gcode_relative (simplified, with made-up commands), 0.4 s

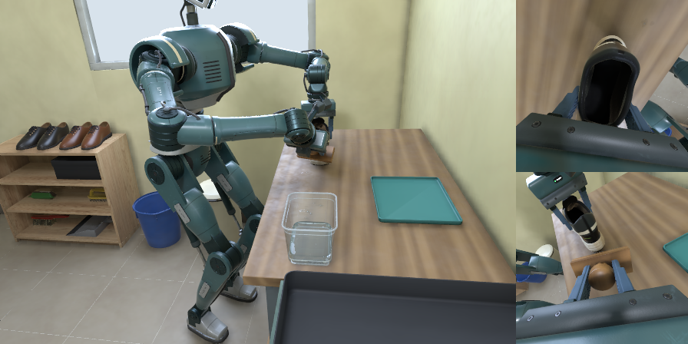R 476 -85 104, -8 78 -62, 100 4 -8, 37. L 415 112 74, 0 1 -100, -90 -44 0, 70. Base. Camera 853 -1054 517, -46 78 -42, 87 48 -7

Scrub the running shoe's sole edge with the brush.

T1 G91 G1 X19.6 Y-52.2 Z67.7 A-5.6 B2.3 C-12.6 S0.0
T2 G91 G1 X-5.1 Y-2.6 Z-0.1 A0.0 B0.0 C5.1 S60.6
